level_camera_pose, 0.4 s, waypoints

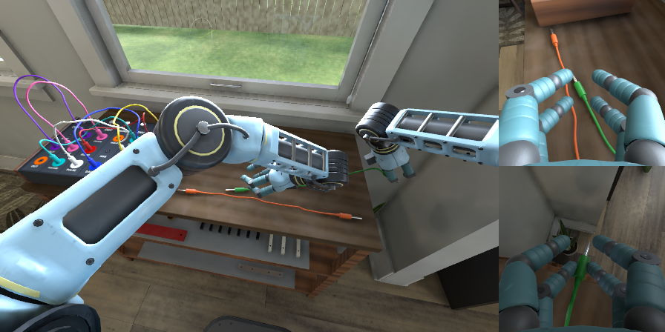R 415 446 378, 61 79 5, 8 0 -100, 23, tips 19 -20 131, 19 19 131, -19 12 133, -19 -13 134. L 6 453 360, -77 55 34, 40 0 92, 20, tips 18 18 131, 19 -18 131, -19 -18 131, -19 18 131. Base. Camera 538, 0 75 67, 100 0 0
R604612344561579505508500400023t500500500i500500500m500500500r500500500 L501613340423555534540500592020t500500500i500500500m500500500r500500500 B500500500

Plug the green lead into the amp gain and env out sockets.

Rm500480490r500518493 L497617341421550534539500592025t500502501i500497500m500498500r500502500
